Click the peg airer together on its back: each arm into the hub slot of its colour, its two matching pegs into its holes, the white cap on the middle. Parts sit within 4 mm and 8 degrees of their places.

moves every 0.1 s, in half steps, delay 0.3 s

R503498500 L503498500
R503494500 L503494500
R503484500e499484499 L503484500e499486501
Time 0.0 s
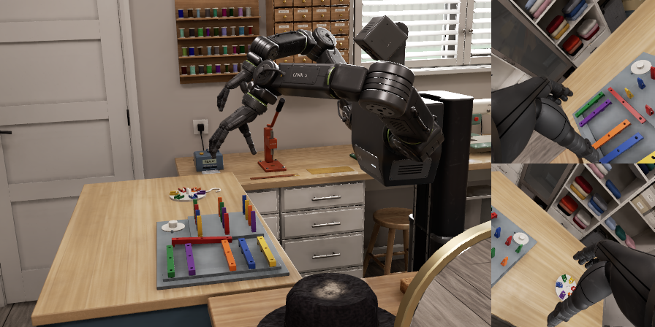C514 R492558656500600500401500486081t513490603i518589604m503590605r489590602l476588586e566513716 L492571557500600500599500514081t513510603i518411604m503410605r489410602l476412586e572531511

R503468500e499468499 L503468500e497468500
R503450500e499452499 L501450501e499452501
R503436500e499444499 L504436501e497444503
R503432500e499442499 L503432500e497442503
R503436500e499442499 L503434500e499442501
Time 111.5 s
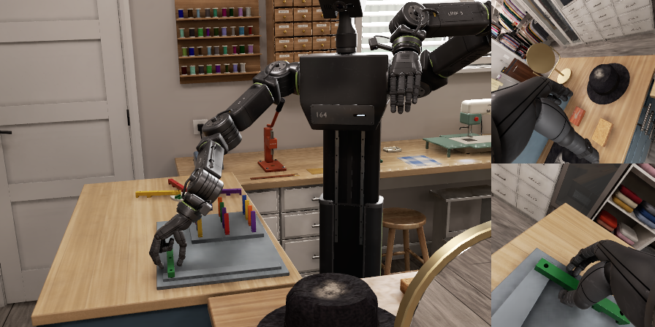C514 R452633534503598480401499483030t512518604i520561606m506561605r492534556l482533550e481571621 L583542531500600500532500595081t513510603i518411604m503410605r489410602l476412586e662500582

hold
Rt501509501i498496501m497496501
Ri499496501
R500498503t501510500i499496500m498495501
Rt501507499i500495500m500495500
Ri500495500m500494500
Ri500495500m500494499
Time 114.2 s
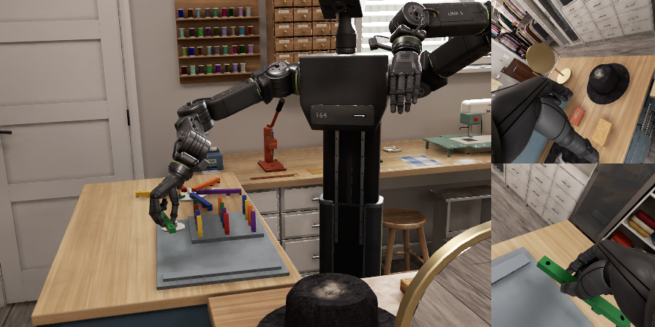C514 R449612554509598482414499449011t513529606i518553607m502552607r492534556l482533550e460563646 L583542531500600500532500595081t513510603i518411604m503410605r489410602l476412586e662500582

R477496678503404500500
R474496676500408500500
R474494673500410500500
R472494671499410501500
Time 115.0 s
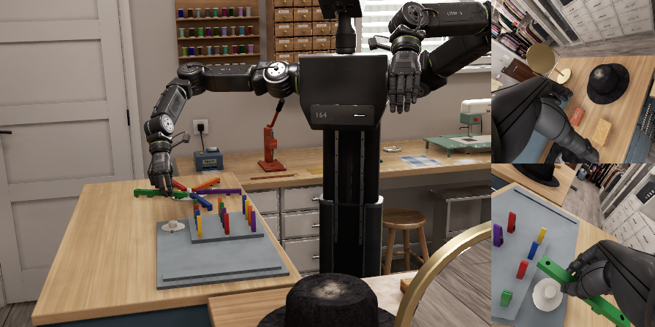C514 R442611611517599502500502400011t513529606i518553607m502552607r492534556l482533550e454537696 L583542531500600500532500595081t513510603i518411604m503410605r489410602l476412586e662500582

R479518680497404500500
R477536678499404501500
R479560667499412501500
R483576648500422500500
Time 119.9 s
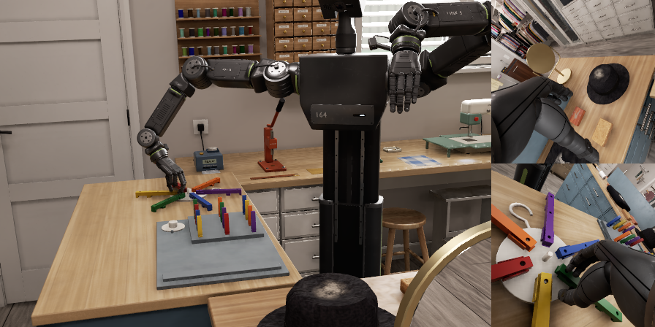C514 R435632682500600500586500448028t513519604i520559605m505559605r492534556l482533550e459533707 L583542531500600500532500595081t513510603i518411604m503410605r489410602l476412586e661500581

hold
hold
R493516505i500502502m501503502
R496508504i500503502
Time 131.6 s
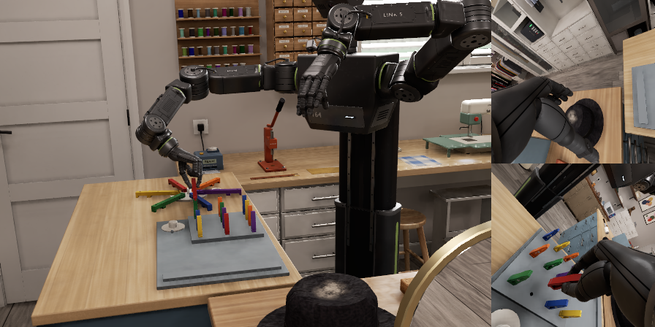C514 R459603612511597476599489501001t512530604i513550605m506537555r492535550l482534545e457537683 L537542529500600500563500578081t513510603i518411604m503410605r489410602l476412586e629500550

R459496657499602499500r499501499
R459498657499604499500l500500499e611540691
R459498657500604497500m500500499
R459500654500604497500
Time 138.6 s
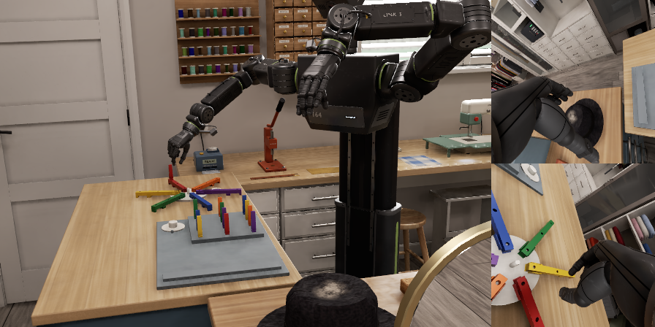C514 R436612697475597506448491415012t513522604i513557606m505537562r492534555l482533549e509534755 L537542530500600500563500578081t513510603i518411604m503410605r489410602l476412586e628500550

R575496336496400499500
R573496335497402500500
R573496335497402500500
R572498336499402499500
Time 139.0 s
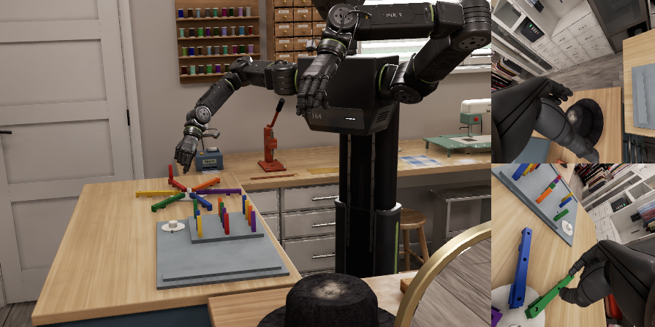C514 R447612671476597492497491400012t513522604i513557606m505537562r492534556l482533550e497537750 L537542530500600500563500578081t513510603i518411604m503410605r489410602l476412586e628501550

R572498336499402499500e374500338
R572498336499402499500e385494316
R572496336499402499500e402494294
R572496336499404499500e426502280
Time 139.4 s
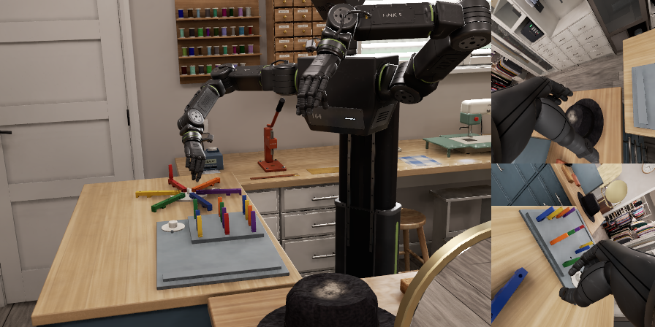C514 R458612645484597480548490413012t513522604i513557606m505537562r492534556l482533550e478541735 L537542530500600500563500578081t513510603i518411604m503410605r489410602l476412586e628501550

R572496336499404499500e452510269
R573496337499406499500e480518267
R570496348499412499500e508524276
R562498365499422499500e529526300
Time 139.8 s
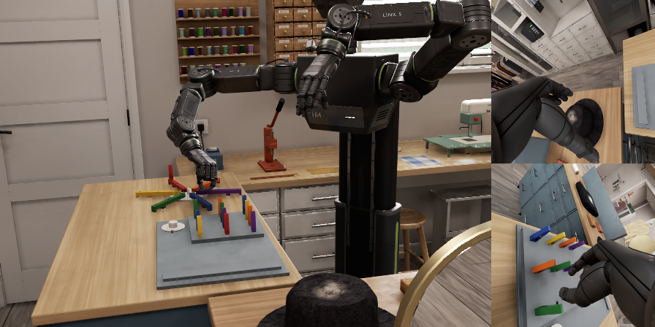C514 R470612615499597475589489456012t513522604i513557606m505537562r492534556l482533550e459541696 L537542530500600500563500578081t513510603i518411604m503410605r489410602l476412586e629500550

R551508398499440499500e538526338
R537516431497460500500
R521520462499478501500
R509520487499490501500
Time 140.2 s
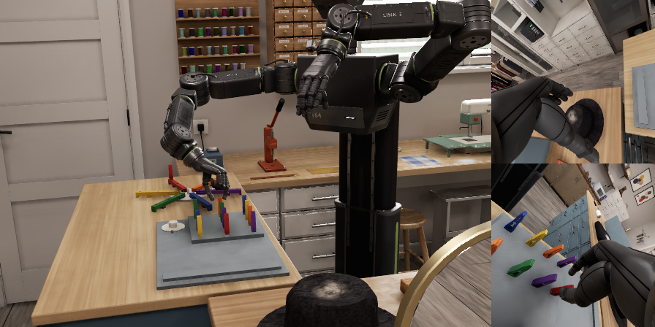C514 R479612593511597477599488497012t513522604i513557606m505537562r492534556l482533550e459544669 L537542529500600500563500578081t513510603i518411604m503410605r489410602l476412586e629500550

R501514499
hold
hold
R501500501
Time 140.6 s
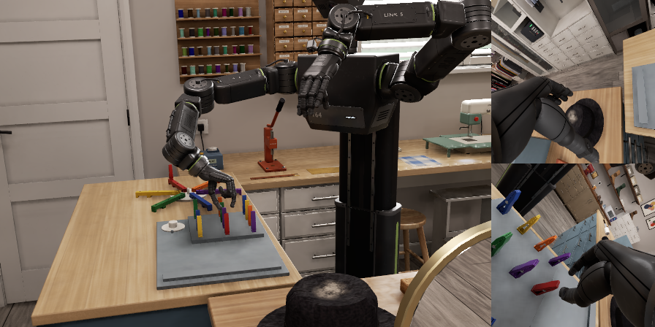C514 R484615584515596479598488516012t513522604i513557606m505537562r492534556l482533550e463547655 L538542529500600500563500578081t513510603i518411604m503410605r489410602l476412586e629500550

hold
hold
R503516503
R502530504
R502542504
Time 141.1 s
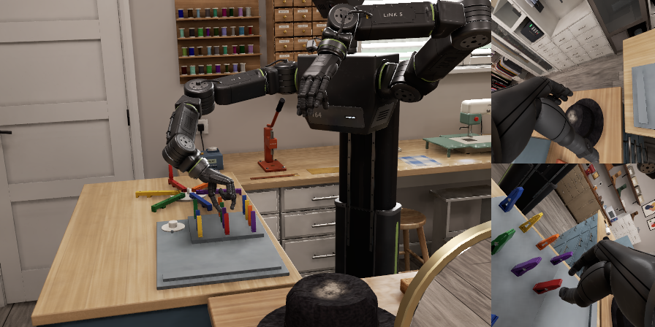C514 R484616584515596479598488516012t513522604i513557606m505537562r492534556l482533550e463548654 L538542529500600500563500578081t513510603i518411604m503410605r489410602l476412586e629500550

R500540503
R500534503
R501526501
R501516501
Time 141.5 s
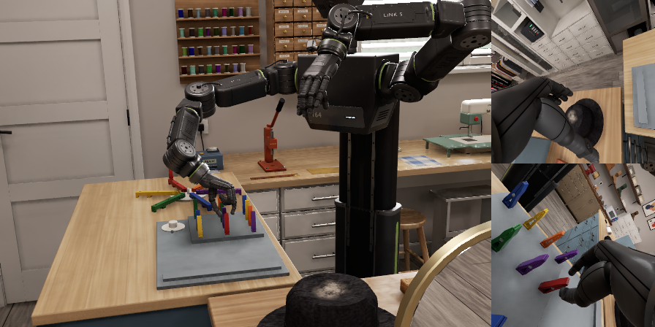C514 R484621584516596479598488516012t513522604i513557606m505537562r492534556l482533550e464551654 L537542529500600500563500578081t513510603i518411604m503410605r489410602l476412586e629500550

hold
hold
hold
R502500504t500502500i500497500
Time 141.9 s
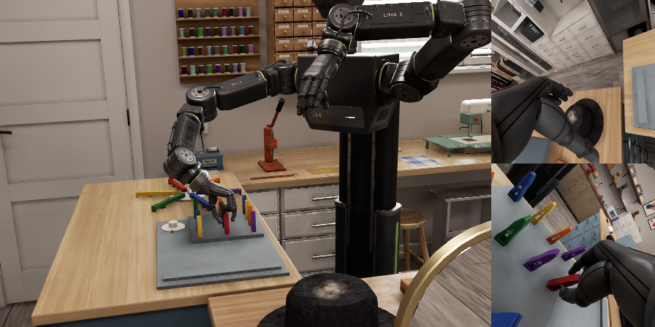C514 R484625584515596479598488516012t513522604i513557606m505537562r492534556l482533550e465553653 L537542529500600500563500578081t513510603i518411604m503410605r489410602l476412586e629500550

R500502506t500504500i500495500
Rt500504500i500494500
R500502503t500504500i500494500
Rt500504500i501494500
R501498501i501494500
Ri500498499
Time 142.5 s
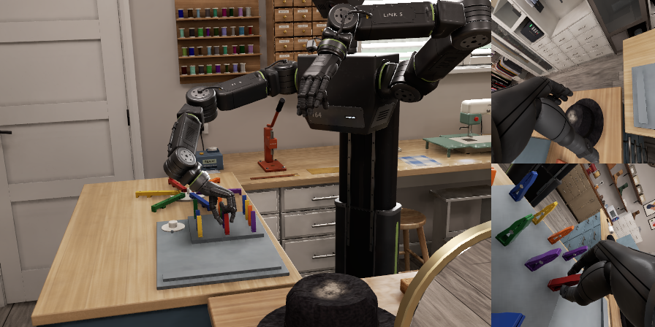C514 R484625584515596478598488516007t513525604i513553606m505537562r492534556l482533550e465554653 L537542529500600500563500578081t513510603i518411604m503410605r489410602l476412586e629500550

R501494501t500503499i500494498r500500499
R501488501t501508497i502490496m500500498r500500498l501500499
R501476501t501512496i502487495m500500497r500500497l501500498e497482497
R502448504
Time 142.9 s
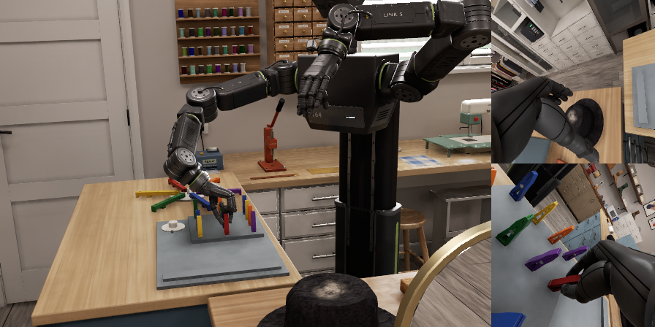C514 R484625584515596478598488516003t513527605i513549606m505537562r492534556l482533550e465554653 L538542529500600500563500578081t513510603i518411604m503410605r489410602l476412586e629500550

R500420506t501512496m500500497r500500498l500500498
R498396511500506500500i502489496r500500498l500500498
R493386523500512500500m500500497r500500498e476438551
R480388552500530500500e467434591
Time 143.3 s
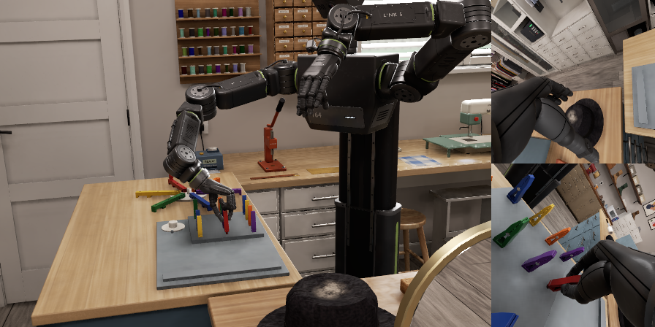C514 R484622584515596478598488516002t513527604i513547605m505537560r492534553l482533548e464551653 L537542529500600500563500578081t513510603i518411604m503410605r489410602l476412586e629500550

R468400584500550500500m500500497r500500498l500501498e466440636
R454428620500572497500e475454687
R446456647500588497500
R439478663500598497500m500500498r500501498l500501498
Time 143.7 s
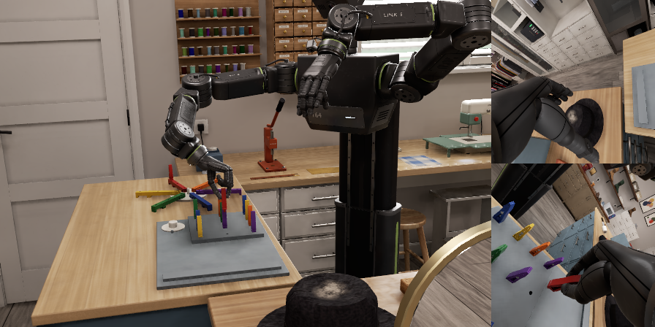C514 R482605587513597477599489510002t513528604i514547605m505537557r492533551l482533546e460542661 L538542529500600500563500578081t513510603i518411604m503410605r489410602l476412586e629500550

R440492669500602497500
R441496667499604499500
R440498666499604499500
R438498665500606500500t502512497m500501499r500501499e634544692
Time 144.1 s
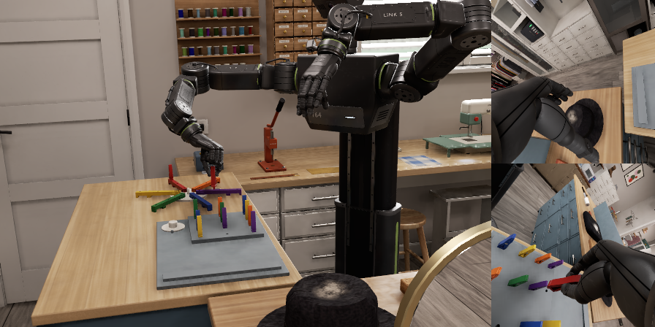C514 R472596611501596474591489461002t513528604i514547605m505537554r492534549l482535544e461536705 L537542530500600500563500578081t513510603i518411604m503410605r489410602l476412586e629500550

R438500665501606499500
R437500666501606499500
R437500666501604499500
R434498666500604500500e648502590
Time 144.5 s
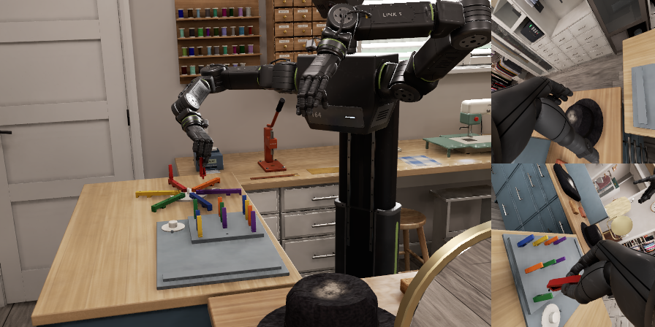C514 R463596634488596476561488422002t512528604i514547605m505537553r492534548l482535543e474540730 L537542530500600500563500578081t513510603i518411604m503410605r489410602l476412586e629500550

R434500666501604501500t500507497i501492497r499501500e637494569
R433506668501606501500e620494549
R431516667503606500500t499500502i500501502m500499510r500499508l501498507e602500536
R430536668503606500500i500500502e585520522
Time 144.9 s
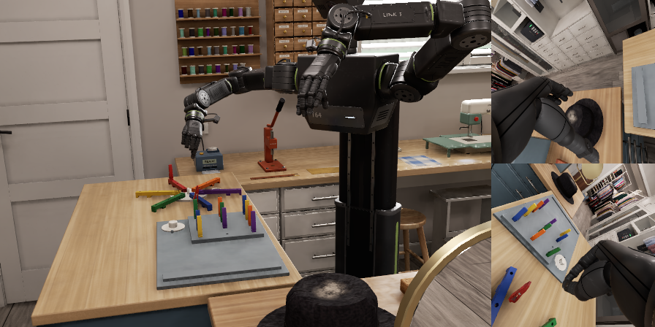C514 R453596660478596485508487401000t514533603i514542604m505538553r492535547l482535543e499544750 L537542530500600500563500578081t513510603i518411604m503410605r489410602l476412586e629500550

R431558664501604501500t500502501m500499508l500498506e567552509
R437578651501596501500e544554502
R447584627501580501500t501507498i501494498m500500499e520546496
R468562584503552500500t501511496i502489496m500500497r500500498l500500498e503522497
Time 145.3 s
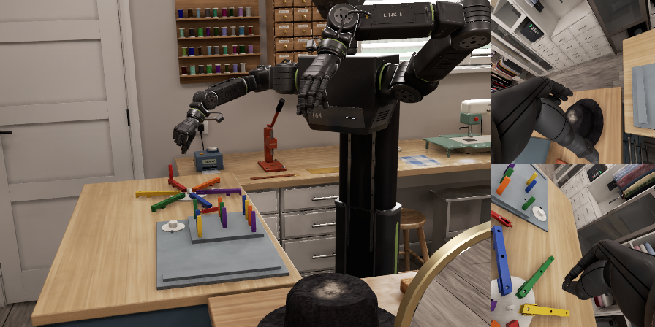C514 R441599690474597502446488416000t513532605i514543605m505537561r492534554l483533549e520546757 L537542530500600500563500578081t513510603i518411604m503410605r489410602l476412586e628500550

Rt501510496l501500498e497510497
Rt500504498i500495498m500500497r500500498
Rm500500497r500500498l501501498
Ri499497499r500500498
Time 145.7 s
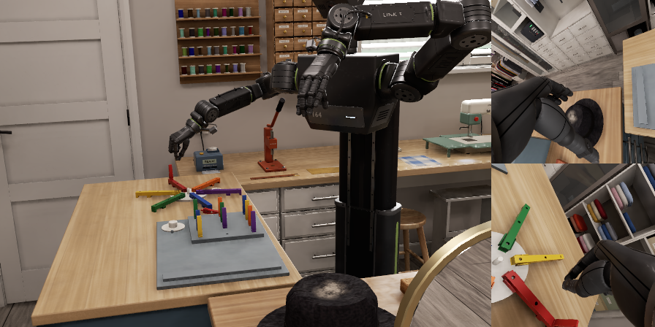C514 R433611709477597512418487445000t513534604i515542605m505537560r492534554l482533549e522552757 L537542530500600500563500578081t513510603i518411604m503410605r489410602l476412586e628500550

R503498500500500500500t501504499i501497499l500500499
R504498498500498500500t500501499i501500500m500500501
R504498496501494499500t500494500i499508501m500500503r500500502l500500501
R506498484504482498500t500489500i498514500m500500505r500501503l500500501
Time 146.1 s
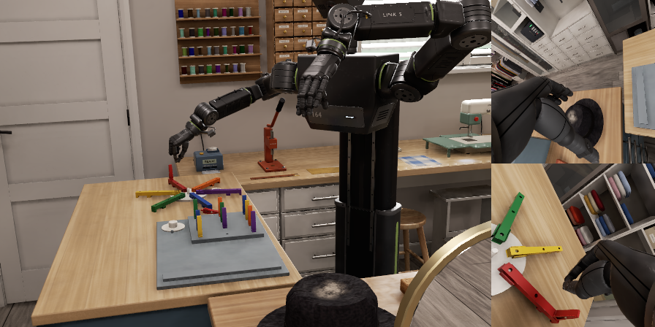C514 R433612710477596514416488447000t512533604i514542605m505537557r492534551l483533547e522552757 L537542530500600500563500578081t513510603i518411604m503410605r489410602l476412586e628500550

R508498470508470497500t500489500i498514500l500500501
R512498451514452494500r500500502l500500501
R515498435518436492500t500497500i499504500l500500501e426420487
R520500421519422490500l500500501e412414475 Le500500500
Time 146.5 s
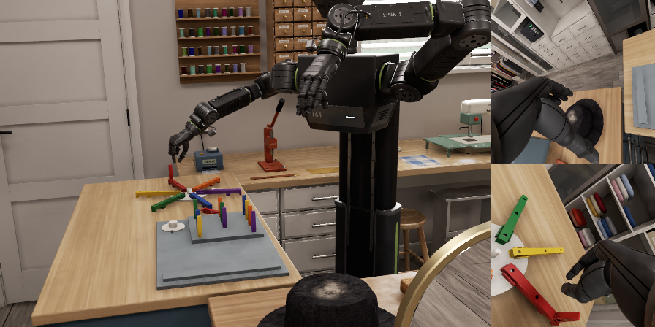C514 R433611708477596514420490440008t512524604i513553605m506537561r492535554l482533548e520549757 L537542530500600500563500578081t513510603i518411604m503410605r489410602l476412586e628500550

R523500411519414490500r500499501l500500502e409428467
R529500405518412489500e413452462
R532498402515410489500e421482462
R537498399514408488500e426506460
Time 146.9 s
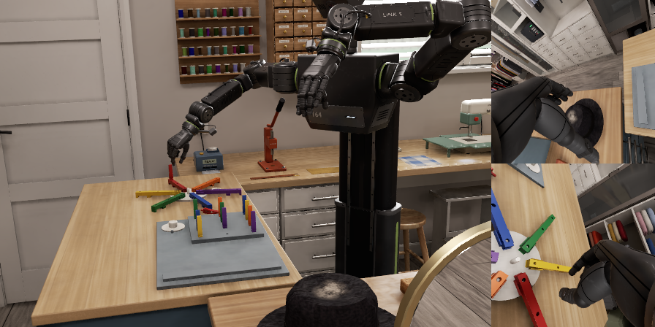C514 R436611697477596515449501414013t512521604i512557605m506537562r492534555l482533549e507536754 L537542530500600500563500578081t513510603i518411604m503410605r489410602l476412586e628500550

R540498396512404489500e425522457
R544496394511404488500
R548496393508402488500
R552496391506402487500
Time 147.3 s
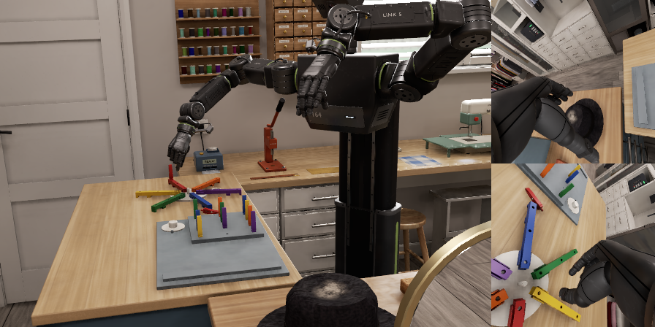C514 R440612683476596512489510401013t512521604i512557605m506537562r492534556l482533550e498534750 L537542530500600500563500578081t513510603i518411604m503410605r489410602l476412586e628500550

R556498389502402486500
R562498386501402484500
R566498387498404485500
R573498386495404485500
